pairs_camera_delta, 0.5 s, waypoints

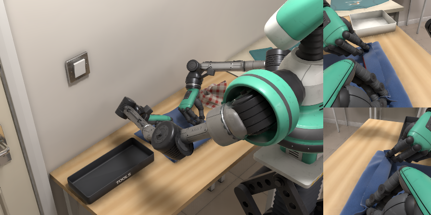R 144 63 1825, 41 89 19, -72 44 -53, 0, tips 16 33 124, 25 45 124, 5 42 123, -10 43 56, -22 42 51. L 38 126 1747, 41 89 20, -72 45 -52, 0, tips 16 -36 123, 25 -49 125, 6 -46 125, -10 -43 56, -22 -42 51. Base. Camera 1227, -3 -78 -62

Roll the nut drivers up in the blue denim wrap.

R: position x=-1 y=+2 z=+4 rotation rx=-0.3 ry=+0.6 rz=-0.8 thumb thumb_x=+2 thumb_y=+23 thumb_z=-8 index index_x=-5 index_y=-9 index_z=-4 middle middle_x=+0 middle_y=-7 middle_z=-4 ring ring_x=+0 ring_y=+0 ring_z=+0 little little_x=+0 little_y=+0 little_z=+0 | L: position x=-2 y=+3 z=+3 rotation rx=-0.9 ry=+0.1 rz=-0.1 thumb thumb_x=+2 thumb_y=-23 thumb_z=-9 index index_x=-4 index_y=+11 index_z=-5 middle middle_x=-1 middle_y=+11 middle_z=-7 ring ring_x=+0 ring_y=+0 ring_z=+0 little little_x=+0 little_y=+0 little_z=+0 | base forward=+0 left=+0 turn_left=+0.0
